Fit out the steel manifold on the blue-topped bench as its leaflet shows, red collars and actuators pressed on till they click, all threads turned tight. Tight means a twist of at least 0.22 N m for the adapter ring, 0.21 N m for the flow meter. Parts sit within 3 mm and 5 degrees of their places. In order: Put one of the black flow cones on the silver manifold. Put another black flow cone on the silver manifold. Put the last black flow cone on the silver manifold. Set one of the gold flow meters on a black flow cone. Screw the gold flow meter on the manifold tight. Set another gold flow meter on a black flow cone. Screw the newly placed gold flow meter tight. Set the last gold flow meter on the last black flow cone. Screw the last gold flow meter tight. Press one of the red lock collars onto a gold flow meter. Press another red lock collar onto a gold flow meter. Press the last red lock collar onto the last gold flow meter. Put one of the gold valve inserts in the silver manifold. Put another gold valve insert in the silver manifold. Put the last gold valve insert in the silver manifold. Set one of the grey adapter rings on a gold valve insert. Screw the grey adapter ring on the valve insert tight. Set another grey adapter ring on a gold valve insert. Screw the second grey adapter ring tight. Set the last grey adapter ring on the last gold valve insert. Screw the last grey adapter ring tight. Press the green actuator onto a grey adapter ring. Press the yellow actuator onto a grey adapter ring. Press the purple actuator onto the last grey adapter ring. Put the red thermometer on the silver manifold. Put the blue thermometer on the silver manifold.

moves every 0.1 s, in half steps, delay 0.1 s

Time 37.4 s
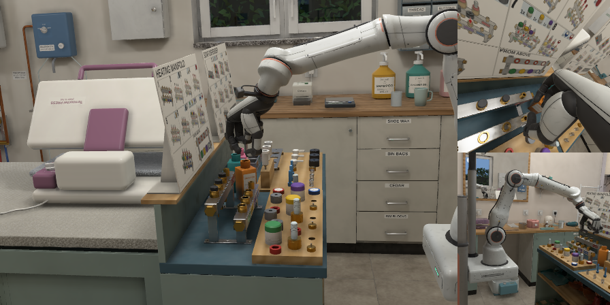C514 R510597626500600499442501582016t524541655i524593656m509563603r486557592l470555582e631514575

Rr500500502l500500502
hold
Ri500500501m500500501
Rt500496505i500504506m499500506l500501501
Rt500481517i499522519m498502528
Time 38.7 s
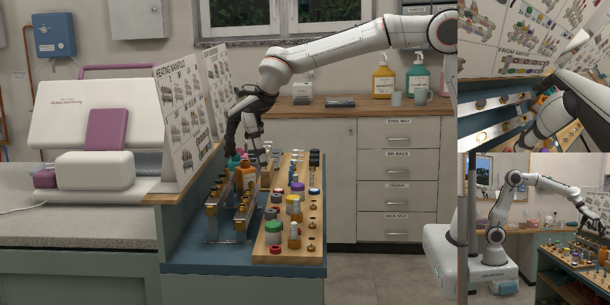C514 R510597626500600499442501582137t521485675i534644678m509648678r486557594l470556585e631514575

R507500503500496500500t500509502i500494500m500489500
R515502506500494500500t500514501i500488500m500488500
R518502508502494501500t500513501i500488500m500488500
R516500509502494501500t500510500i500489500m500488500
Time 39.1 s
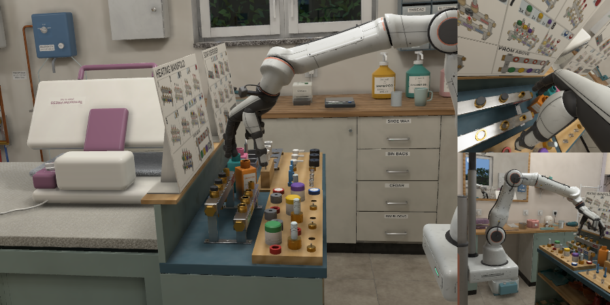C514 R511598627501600499440501580124t521494677i533638678m509639678r486557594l470556585e632513575

R516500509500492500500t500510500i500488500m500488500
R518502510500492500500t500510500i500489500m500488500
R520504510500492500500t500510500i500489500m500488500
R520504509500492500500t500509500i500488500m500488500
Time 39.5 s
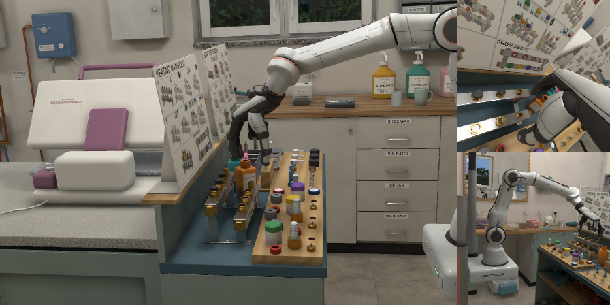C514 R515598629501600500435501576092t521509677i533621678m508622678r486557594l470556585e636512575

R523504512500490500500t500509500i500488500m500488500
R528508516500488500500t500509500i500488500m500488500
R528508516499488502500t500509500i500488500m500488500
R529508514499488502500t500510500i500488500m500488500
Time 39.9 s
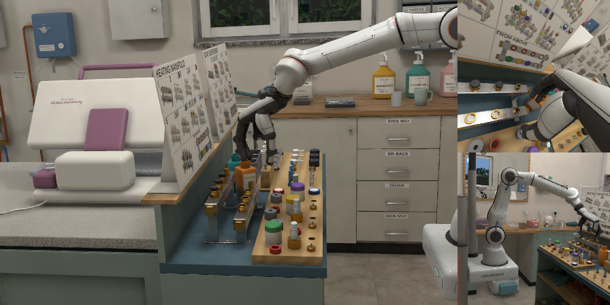C514 R520600632501600500429501570065t521520677i533606678m508606678r486557594l470556585e640512574

R529508514500486500500t500510500i500487500m500488500
R528508516500488500500t500511500i500489500m500489500
R528508516500488500500t500512500i500494500m500494500
R529508514500486500500t500512500i500497500m500496500
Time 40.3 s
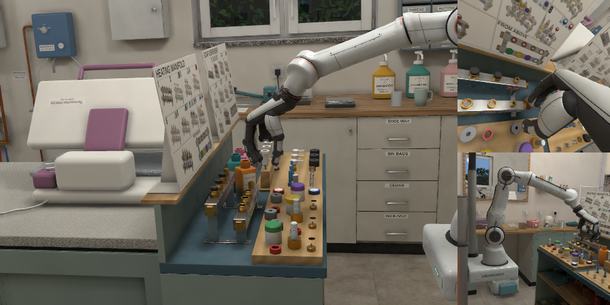C514 R525602635500600500422501563038t521533677i533591678m508592678r486557594l470556585e644511574

R531508515500486500500t500504499i500497499m500497499l501500499
R530508517500488500500t501510497i499493498m500493498r500500497l501500497
R530510517500488500500t500501500i500499500m501500500r499500500l501500500
R528510516500486500500t500507499i500498500m500498500r500500499l500500499
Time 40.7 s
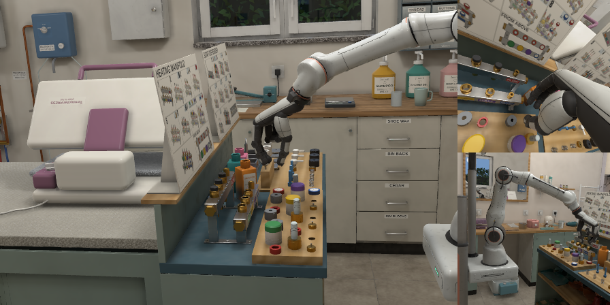C514 R532605639500600500416501555021t522544675i533586677m508586677r486557592l470556583e647511573

R528508516500486500500t500511497i500497499m500497498r500501496l500501497
R529508514500488500500t500500501i500502500m500502500r500500501l500500501
R527508513500488500500
R525510513498488499500r500500503l500500502
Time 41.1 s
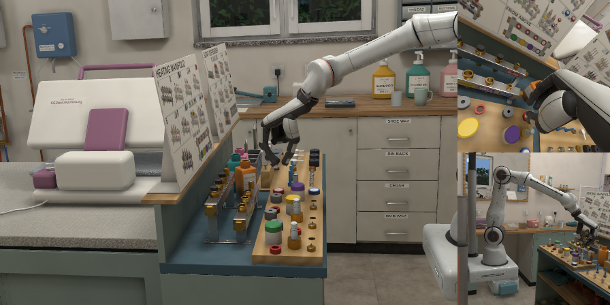C514 R537606642500600500412500547012t522551674i533584677m509585676r486557590l470556582e648511573

R525508513498490499500t500497500r500500501l500500501
R524508515500490500500
R522506514500488500500
R523508512500488500500
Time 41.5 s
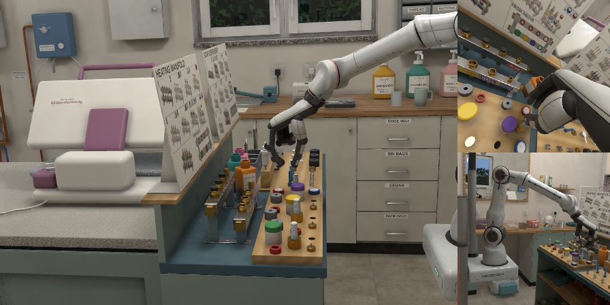C514 R542608645500600500408500539024t522544677i533588678m509589677r486557594l469556585e649511574

R520508510500492500500
R514508508500494500500
R511508505
R507508503500498500500
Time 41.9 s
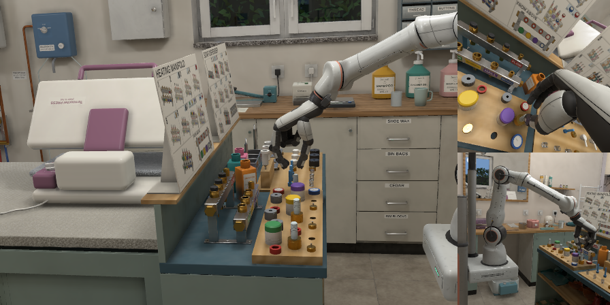C514 R546611647500600500405500532024t521543676i533588678m509589677r486557594l469556585e649511574

R507506503500496500500
R507506503
R507506503500498500500
R506506502
